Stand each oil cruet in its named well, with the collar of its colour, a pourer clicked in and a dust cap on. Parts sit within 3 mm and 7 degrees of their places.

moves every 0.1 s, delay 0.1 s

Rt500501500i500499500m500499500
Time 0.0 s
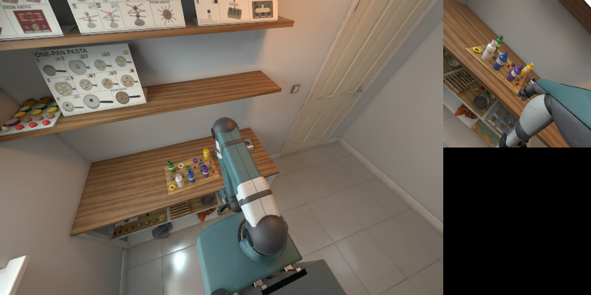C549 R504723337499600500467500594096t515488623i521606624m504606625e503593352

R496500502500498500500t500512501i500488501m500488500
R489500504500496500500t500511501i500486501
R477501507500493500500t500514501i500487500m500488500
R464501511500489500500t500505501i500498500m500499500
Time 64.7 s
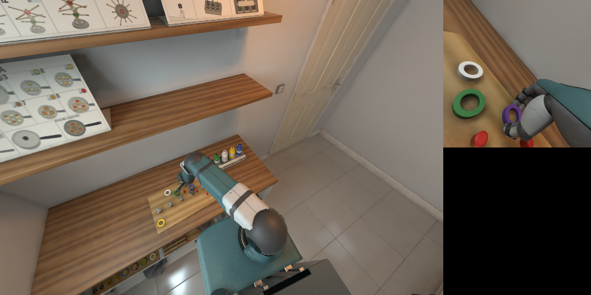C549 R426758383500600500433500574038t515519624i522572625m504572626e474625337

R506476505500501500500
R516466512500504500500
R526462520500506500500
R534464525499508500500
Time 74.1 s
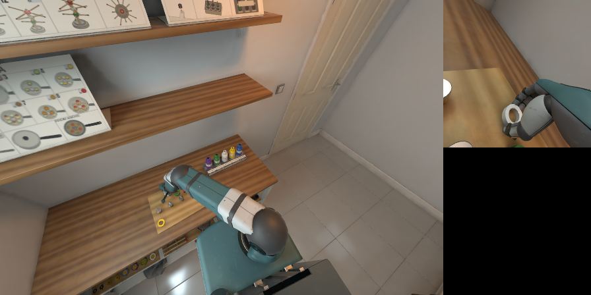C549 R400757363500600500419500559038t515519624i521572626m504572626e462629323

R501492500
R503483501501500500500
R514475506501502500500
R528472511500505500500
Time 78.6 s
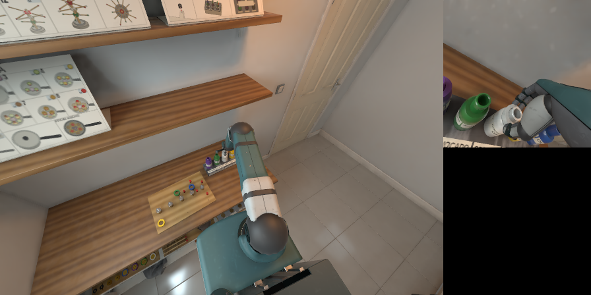C549 R505730435500600500487500599038t514519624i522572626m504572625e520604358

hold
hold
hold
Rt501507499i500496499m500498500
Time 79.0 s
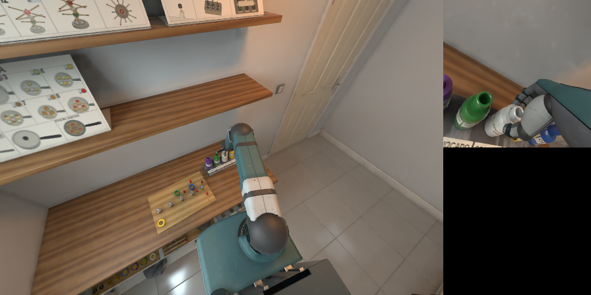C549 R505731435500600500487500599038t514519624i521572626m504572625e519605358

Rt499500500i500499500m500499500
R500499500t500498500i500502500m500502500
Rt500496500i500504500m500504500
Rt500494500i500509500m500509500
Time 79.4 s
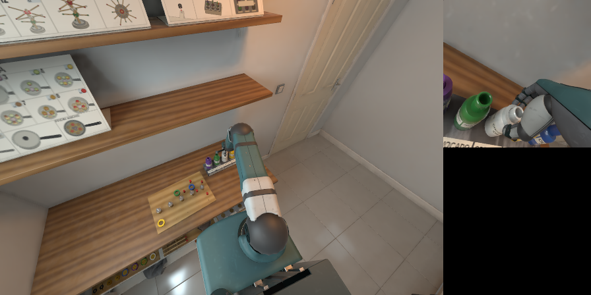C549 R505730435500600500487500599042t514517624i522573626m504574626e519605358

Rt501495500m500507500
Rt501498500i500504500
R500499500t501499500i499502500m500502500
R500492500
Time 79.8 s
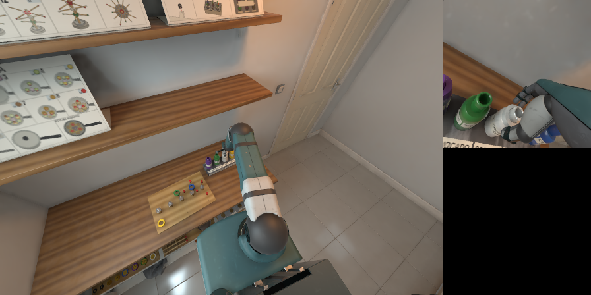C549 R505730435500600500487500599054t515512624i522581626m504581626e519605358

R500483499
R497472496500499500500
R492465491
R482470481499496500500
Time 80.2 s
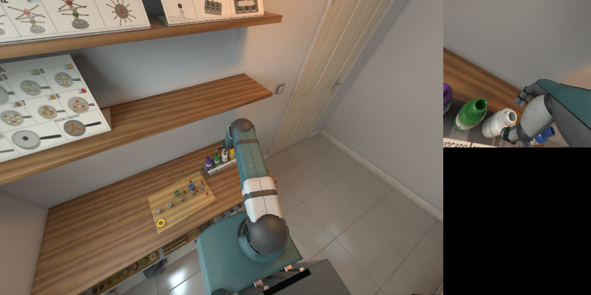C549 R504722434500600501486499599055t515512624i521582626m504582626e519598357

R473481470499494500500
R467495464499493500500
R464504461500492500500
R463509460500491500500
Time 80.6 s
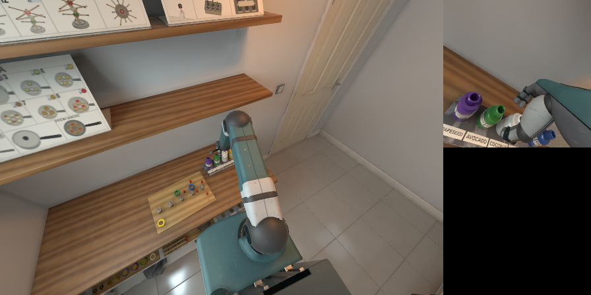C549 R493715422500600500478500597055t515512624i521582626m504582626e514586353

R462510460499491500500
R462510460499491500500
R462510460500490500500
R462510459500490500500
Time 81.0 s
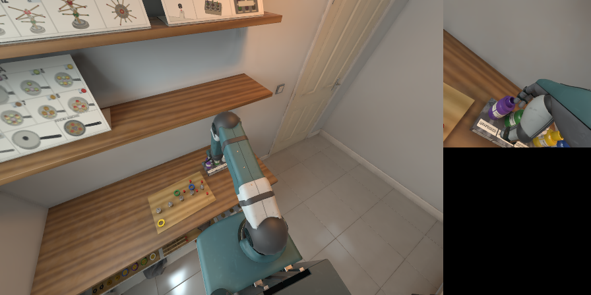C549 R478719405500600500465500594055t515512624i521582626m504582626e504585349

R462510459499490500500
R462510460499490500500
R462511460500489500500
R462510459500489501500
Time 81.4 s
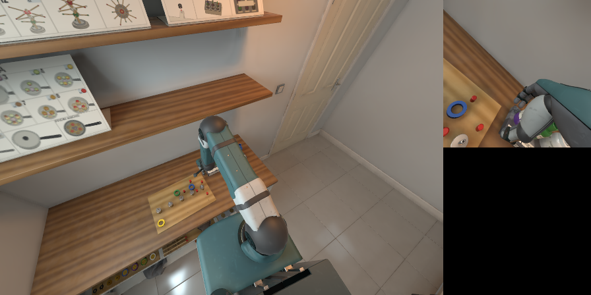C549 R462724388500600500451500587055t515512624i521582626m504582626e493586345

R462510458500489501500
R463510458500488500500
R463511459500488500500
R462511459499488500500
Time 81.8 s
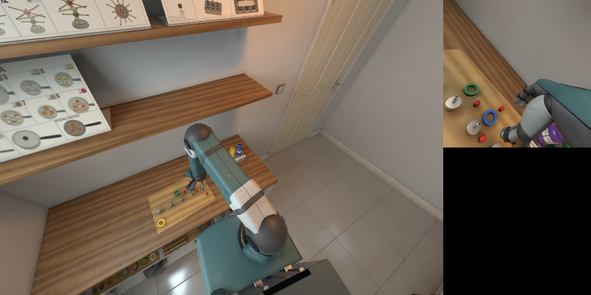C549 R447728371500600501436500577055t515512624i521582626m504582626e481589338

R463513460499489500500
R466518463500489501500
R471524468500491501500
R481523479500494500500
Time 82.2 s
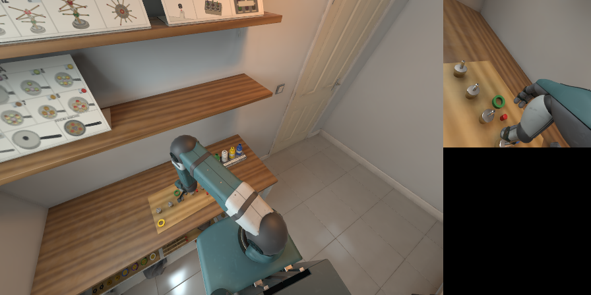C549 R433735355500600501424500566055t515512624i521582626m504582626e470594330

R491518490
R497510496
hold
R499500499500500500500
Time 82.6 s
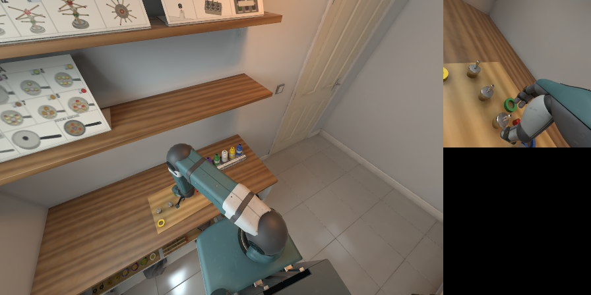C549 R429742351500600500422500563055t515512624i521582626m504582626e465602327

hold
hold
hold
R500506500t500506500i500496500m500494500
R500513500
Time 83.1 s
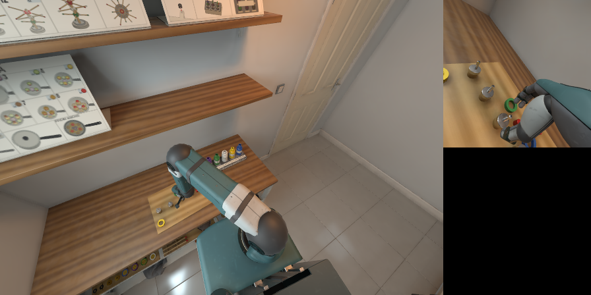C549 R429742351500600500422500563055t515512624i521582626m504582626e465602327

R500521500i500495500
R500524500t500503499i500497499m500499499
R500520500t500499500i500499500
R500512500t500499500i500499500
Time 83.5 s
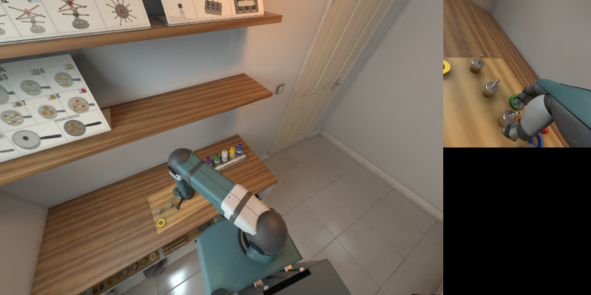C549 R429750351500600500422501563044t515517624i521577626m504576626e464610327

R500505500t500499500
hold
hold
Rt500506500i500494500m500495500
Rt500512501i500487500m500489501
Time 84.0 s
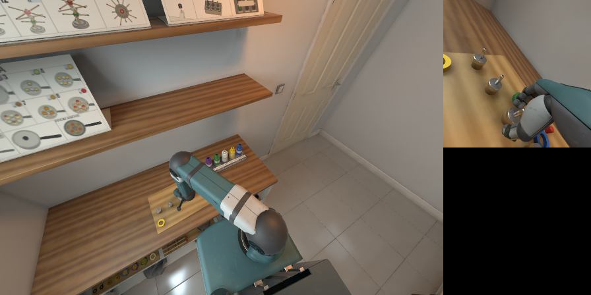C549 R429753351500600500422500563045t515517624i521576626m504577625e464613328

Rt500511500i500487499m500489500
Rt500510500i500494500m500490500
Rt500499500i500499500m500497500
Rt501507498i500495499m500499499
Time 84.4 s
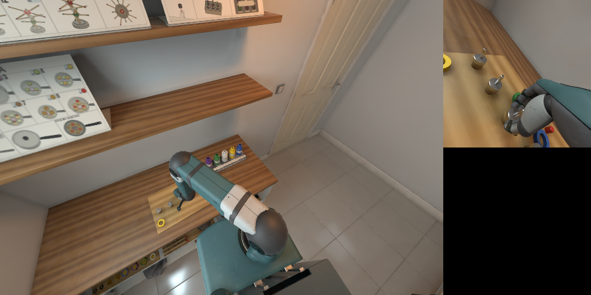C549 R429753351500600500422500563026t515525625i521566626m504566626e464613328

Rt501513496i500491497m500497498
hold
Rt501513497i500491498m500496499
R500500500
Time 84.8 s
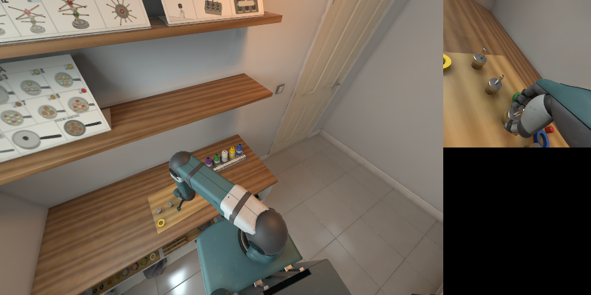C549 R429753351500600500422500563025t515526624i521565625m504566625e464613328

hold
Rt501513497i499490497
Rm500495498
R500499500t501514497
R500493500
